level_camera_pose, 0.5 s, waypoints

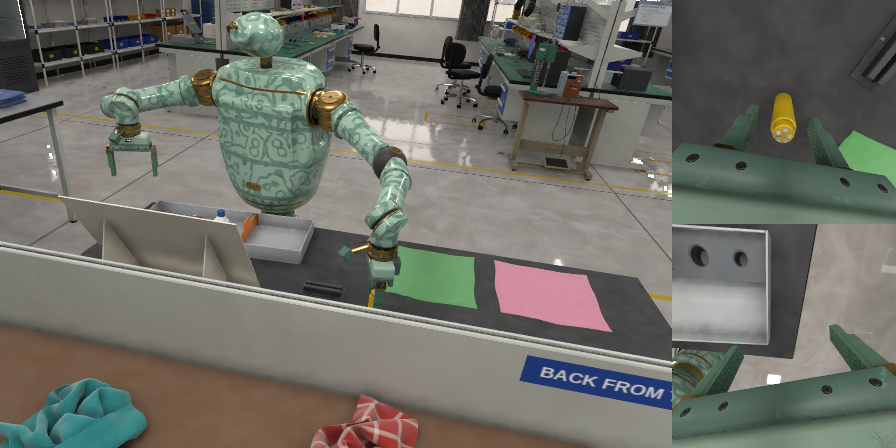R -585 563 1388, 0 100 0, -99 0 -14, 110. L 137 654 919, -1 100 0, -7 0 100, 63. Base. Camera 1531, 3 45 89, 100 -7 0
R354641597500600500401500486110 L534664480499600500493500600063 B500500500

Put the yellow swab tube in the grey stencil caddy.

R354640597500600500401500487110 L534668480499600500493500600063 B500500499
